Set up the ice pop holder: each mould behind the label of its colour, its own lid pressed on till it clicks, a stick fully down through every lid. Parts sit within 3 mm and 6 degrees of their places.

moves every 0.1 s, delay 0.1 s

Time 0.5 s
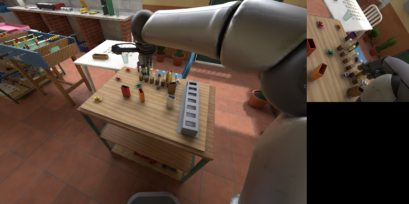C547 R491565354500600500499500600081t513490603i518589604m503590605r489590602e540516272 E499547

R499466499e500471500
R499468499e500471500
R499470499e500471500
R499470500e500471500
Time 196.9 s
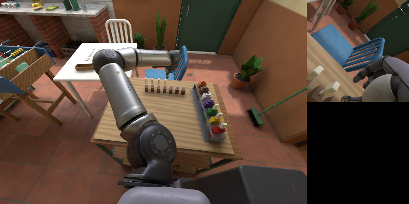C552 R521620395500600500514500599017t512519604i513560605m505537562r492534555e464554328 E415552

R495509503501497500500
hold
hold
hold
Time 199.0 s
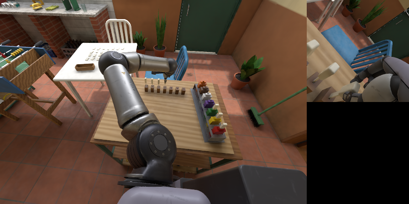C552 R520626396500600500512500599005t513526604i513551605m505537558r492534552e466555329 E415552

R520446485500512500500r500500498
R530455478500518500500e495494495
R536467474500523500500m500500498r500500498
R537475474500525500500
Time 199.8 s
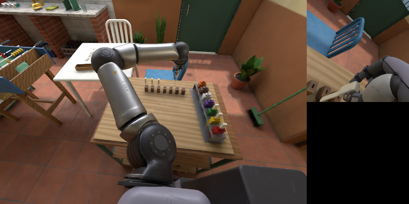C552 R538605384499600500550501586005t512526604i515551606m506537554r492535548e464553327 E415552

R537487474500527500500
R537487473500527500500
R537488473500526499500
R537488473500526499500e512512510
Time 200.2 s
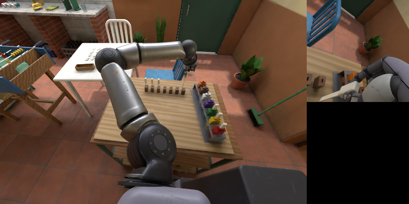C552 R549601376499600500573501568006t513526604i515551606m505538553r492536547e467554329 E415552

R537489473500526499500t504517494i501483493
R537490473500527500500
R537490473501527500500
R538491473501527500500
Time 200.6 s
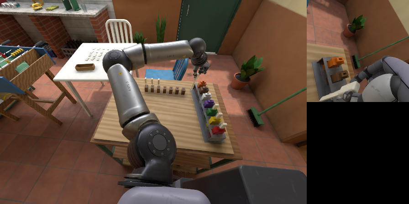C552 R561598368499600501589501545006t514526604i514551606m505538553r492536547e472558333 E415552

R538492473500527499500
R538494473500526499500
R539498472500524499500
R539503471500521500500
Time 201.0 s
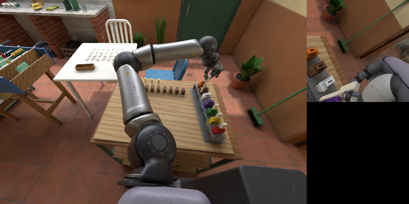C552 R573596360500600501598500518006t514526604i514551606m506538553r492536547e480561336 E415552

R532511476500517500500
R522516483500512500500
R511514491500507499500
R504508495
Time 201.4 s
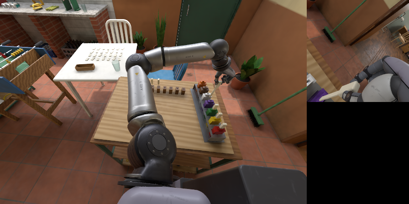C552 R583599354499600501600501500006t514526604i514551606m506538553r492536547e486564338 E415552

hold
hold
hold
hold
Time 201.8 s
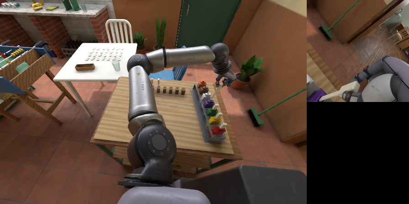C552 R583601353500600501600500498006t514526604i514551606m506538553r492536547e487564338 E415552

R498501499500500498500
R498504498499500497500
R497506498
R498508498
R499509498500500499500
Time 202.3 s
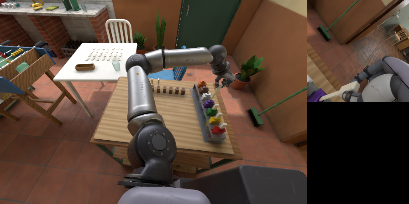C552 R583603353503600500600497499006t514526604i514551606m506538553r492536547e485564338 E415552

R499511499
R499514499
R499517499
R499524499
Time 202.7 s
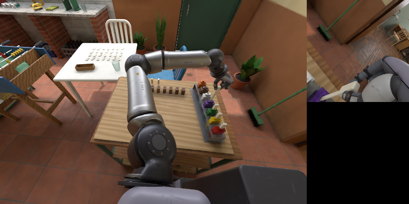C552 R583607353503600500600497499006t514526604i514551606m506538553r492536547e485564338 E415552

R499530499
R499534499
R499534499
R499529499
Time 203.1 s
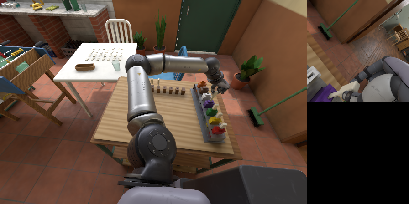C552 R583617353503600500600497499006t515526604i514551606m506538553r492536547e485564338 E415552

R499523499
R499516499
R499511499
hold
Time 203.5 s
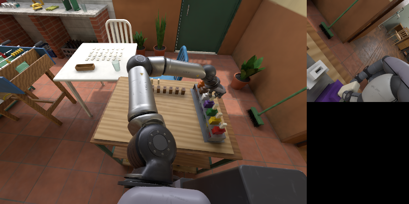C552 R583623353503600500600497498006t515526604i514551606m506538553r492536547e486565338 E415552

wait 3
Rt501508498i501491497
R499499499t500499500i500499500
Rt500498500i500501500
R499497499t500498500i500502500
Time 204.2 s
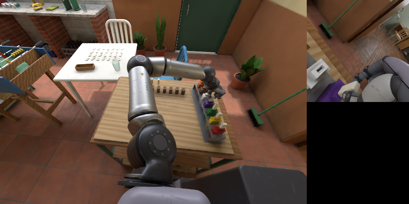C552 R583624353503600500600497499008t514524604i514552606m506538553r492536547e486565339 E415552

R499486499t500497500i500503500
R496475501500499500500t500494500i500507499m500499502r500499502
R484467508500494500500t499496500i499506499m500499505r500499504
R469467517500488500500t499498500m500499506r500500505
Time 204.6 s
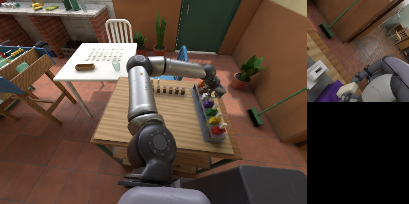C552 R583620353503600500600497499014t514520604i514557605m506537554r492535548e484564338 E415552

R459474523500482500500t499500500i499501500m500500505r500499505
R456482525500478500500t499500500m500500504r500499504
R456490524500476501500r500499503
R458494524500475501500m500500502
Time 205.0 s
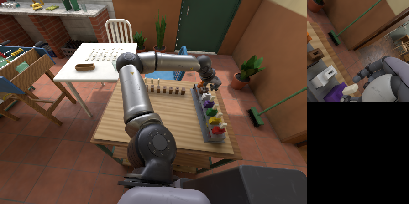C552 R571612360503600501598497518016t513519604i513559605m506537561r492534554e475559334 E415552

R458497524500475501500e475486486
R457498524500474501500e479488487
R457499524500474500500
R457500525500474501500
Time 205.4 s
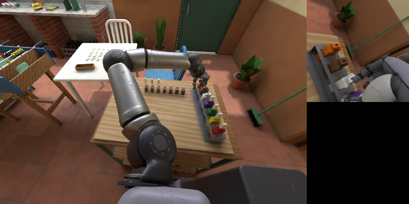C552 R558611368502600501590498544016t513519604i513559605m506537562r492534555e467555330 E415552

R458500524500475500500
R458500524500475501500
R458500524500475500500
R457501525500474501500
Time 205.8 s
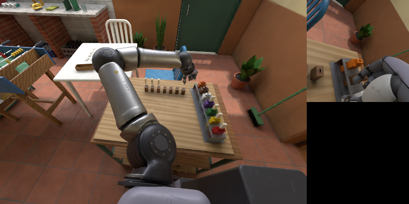C552 R545612376501600501575498566016t513519604i513559605m506537562r492534555e463551326 E415552

R457502525500474501500
R457502525500474501500
R458503524500475500500e495497495
R458504524500475500500e495499496
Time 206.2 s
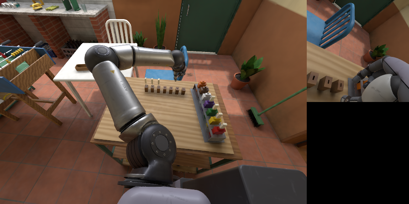C552 R532612384500600501554499584016t513519604i513559605m506537562r492534555e461549324 E415552

R458506524500475500500e497501498
R457508524500475501500
R457512524500477501500
R459516523500480500500
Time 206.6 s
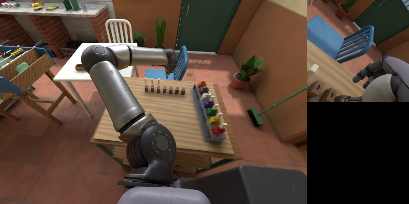C552 R519615391500600501529499596016t513519604i513559605m506537562r492534555e460549323 E415552

R468521518500485500500
R478522512500489500500
R488517506
hold
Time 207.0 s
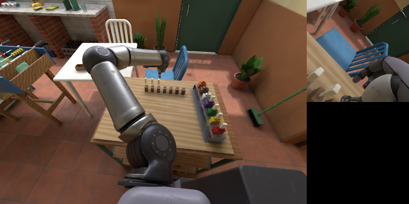C552 R510621397500600500513500599016t513519604i513559605m506537562r492534555e461550324 E415552

hold
hold
hold
hold
hold
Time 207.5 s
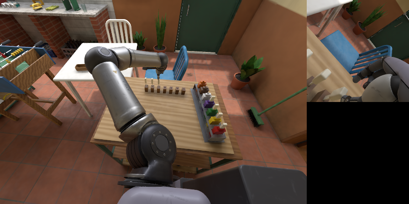C552 R509623398500600500512500599016t513519604i513559605m506537562r492534555e461551325 E415552

hold
R501499499
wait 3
R499508499500499500500
R499517499
R500522499
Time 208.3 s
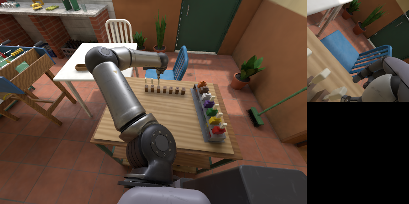C552 R509624398500600500511500599016t513519604i513559605m506537562r492534555e461551325 E415552

R500521499t500504500i500497500
R500515499t500505500i500496500
R500509499i500496500
Rt500504500i500496500
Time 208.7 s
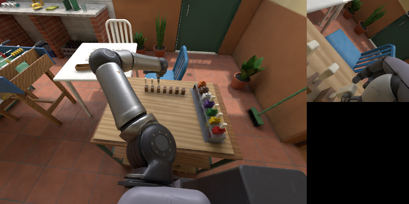C552 R509630398500600500511500599011t513523604i513557605m506537562r492534555e463553327 E415552

Rt500503500i500496500
R500500499t500503500i500496500
Rt499500500i500499500
Rt500506498i501494498m500500499
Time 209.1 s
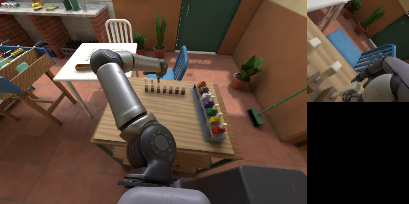C552 R509631398500600500511500599007t513525605i513553606m506537562r492534555e463553327 E415552

R500498499t501513496i502488496m500500497r500500498
R500488499t502517494i502485494
R500474498m500500497r500500497
R502457497500501500500i502485495m500500497e492488490
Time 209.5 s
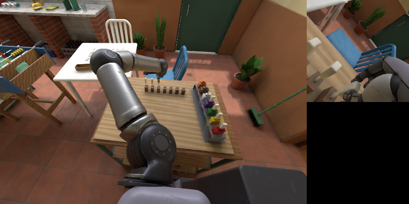C552 R509629398500600500511500599005t513527604i513552605m506537559r492534553e462552326 E415552

R506446496500504500500r500500498e491486488
R518447492500510499500m500500497r500500498e493489490
R530455489500517499500
R536467487500522498500i503484494m500500498r500500498
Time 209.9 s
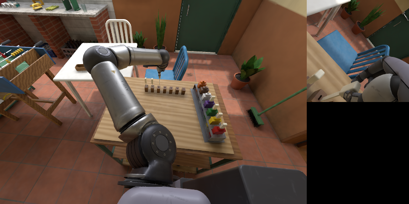C552 R512614397500600500516500599005t513527604i513552605m506537556r492534551e460549323 E415552

R536477488500524498500m500500498r500500498
R534483490500525497500
R533486491500525497500
R533488492500525497500m500501499r500501499
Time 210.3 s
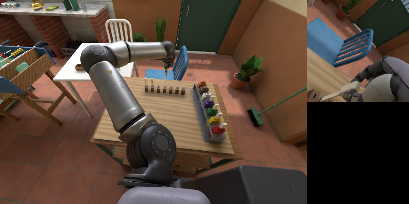C552 R523607393502600500541499591005t513527604i514552605m506537554r492534549e460549323 E415552

R532489492500525497500
R533489491500525497500
R533489490499525497500
R535489489499525497500t502515495r499501499e509520513
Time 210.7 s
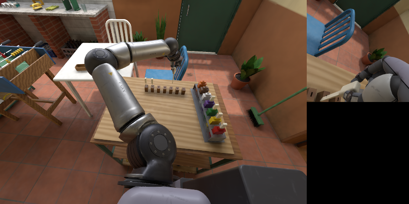C552 R533604391505600499563498577005t513527604i514552605m506538553r492535548e461554326 E415552

R537490488499525498500e512520514
R539490486499525498500
R541489484500525499500
R543488480501525500500
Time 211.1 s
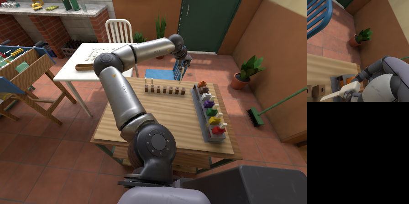C552 R545601387506600496582498558005t513527604i514552605m506538553r491536547e465559330 E415552

R546488476502525501500
R550488472503525502500
R553489469504525502500
R554490468504524502500
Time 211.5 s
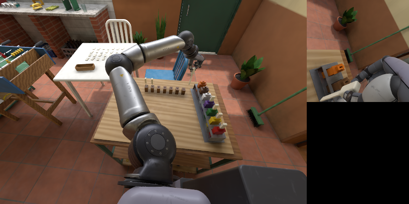C552 R559598380504600496594498534005t513527604i514552605m506538553r491536547e474561334 E415552

R553493467504524502500
R551498470504521501500
R547504473503518501500
R535511480502513500500
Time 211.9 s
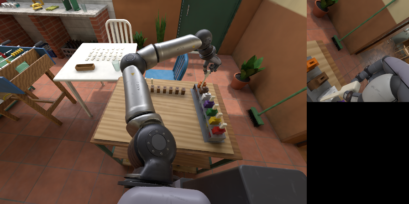C552 R576596371501600500600499509005t513527604i514552605m506538553r491536547e485564338 E415552

R523515487501509500500
R511513493
hold
R501503498
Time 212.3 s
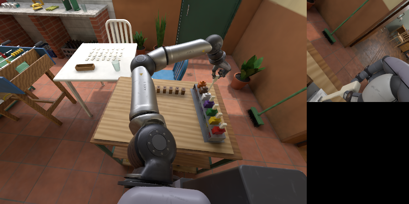C552 R583600367500600501600500499005t513527604i514552605m506538553r491536547e490565339 E415552

hold
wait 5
R498498499
hold
hold
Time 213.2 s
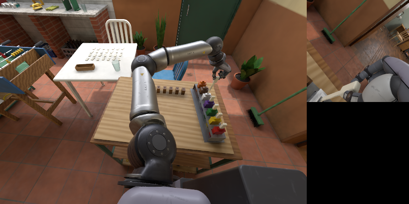C552 R584601367501600501600499499005t513527604i514552605m506538553r491536547e490565339 E415552

hold
R499499499
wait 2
R498502498501502498500
R497505498501504496500
R496508498
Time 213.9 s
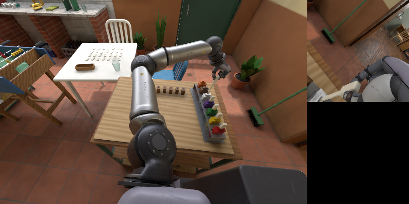C552 R583601367502600502600499498005t513527604i514552605m506538553r491536547e489565339 E415552

R497509498
R498510499
R499511499500501499500
R499514499
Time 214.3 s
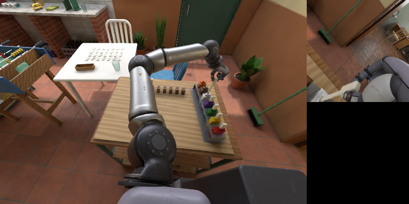C552 R583604367504600502600496496005t513527604i514552605m506538553r491536547e487565339 E415552

R499517499
R499523499
R499529499
R499534499
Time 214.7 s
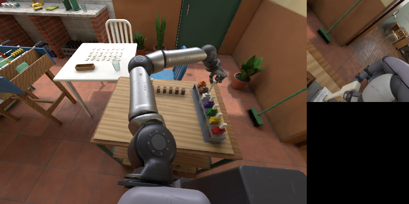C552 R583610367505600502600495495005t513527604i514552605m506538553r491536547e487566339 E415552

R499534499
R499530499
R499523499
R499516499
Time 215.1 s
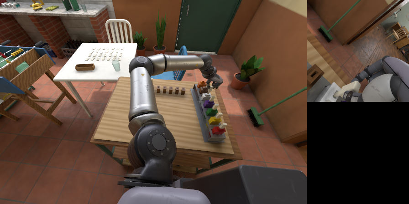C552 R583620367505600502600495495005t513527604i514552605m506538553r491536547e488567339 E415552

R499510499
hold
hold
Rt503515495r500501500
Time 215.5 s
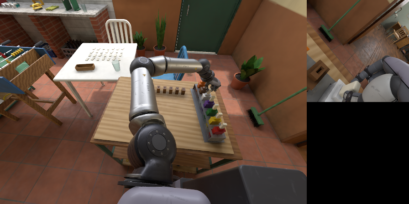C552 R583624367505600502600495495005t513527604i514552605m506538553r491536547e488567339 E415552

hold
hold
Rt501507498i501492497
R499499499t499500500i500500501r500499500
Rt500499500i500501500
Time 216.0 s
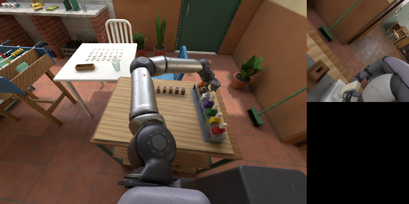C552 R583624367505600502600495495006t513526604i513553605m506538553r491536547e489567339 E415552

R499497499t500497500i500502500
R499486499t500496500i500503499
R496474500500498500500t500496500i500504500
R482466505501492500500m500499502r500500502
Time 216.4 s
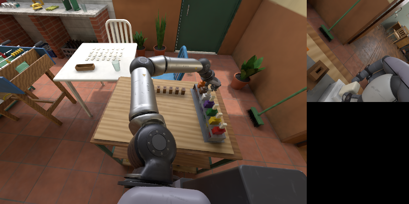C552 R583621367505600502600495495012t513523604i513557605m506538553r491536547e488567339 E415552

R466467511502486500500t500498500m500499505r500499504
R457474514502480500500t500498500m500499506r500500505
R455483513502477500500i499501500m500500506r500499505e466480487
R459490512503475501500r501499504e472480487
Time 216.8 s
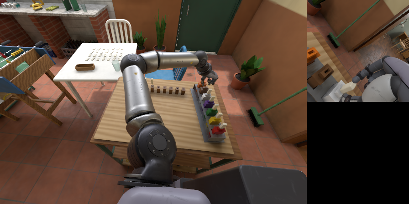C552 R572613371504600504599496513015t513520604i513558605m506537559r491535552e479561336 E415552

R461494510503474501500t500499501m499500503r501499503
R462497510504474501500
R461498509504474501500t500499500r500500501
R459498509504474501500
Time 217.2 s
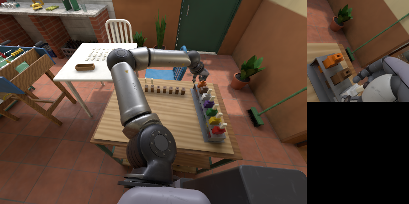C552 R560611374501600509592496540016t513519605i513559605m505536562r492534555e471554332 E415552

R457499510503474502500
R454499511503474502500
R450500512502474502500
R445500515501474501500e481490484
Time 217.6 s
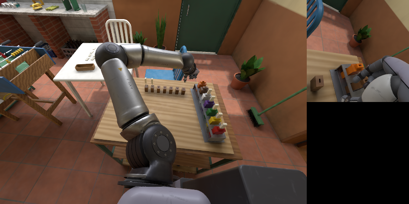C552 R546611378496599512577495563016t513519604i513559605m505536562r492534555e466548327 E415552

R441501517499474500500e480494484
R440502521497474499500e480497485
R440503524496474498500e482499487
R442503526496474497500
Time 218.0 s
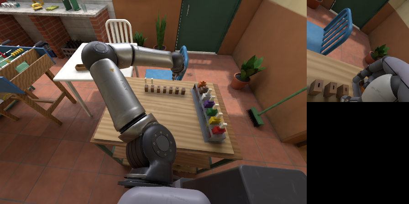C552 R528612384494600508557497582016t513519604i513559605m505536562r492534555e460546322 E415552

R445504526496475496500
R448506526496475495500
R450508525497475496500
R451512524498477496500
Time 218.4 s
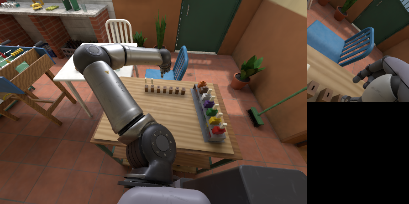C552 R511614393498600502533498595016t513519604i513559605m505536562r492534555e457547320 E415552

R453516521498480497500e495510501
R462521516499484498500
R474523510500489499500
R486518505500493500500
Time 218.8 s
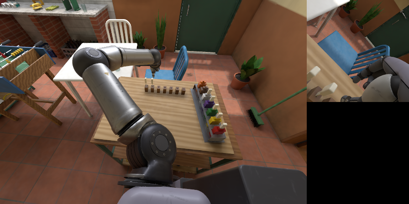C552 R499620399500600500514500599016t513519604i513559605m505536562r492534555e456550320 E415552

hold
hold
hold
hold
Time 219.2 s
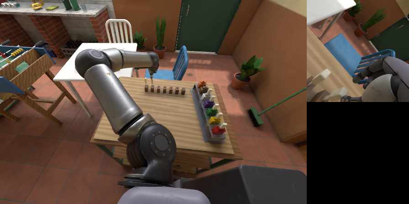C552 R497623399500600500511500599016t513519604i513559605m505536562r492534555e456551321 E415552

R500508498
R501517498
R501521498
R501520498t500504500i500495500
R500514498t500505500i500494500
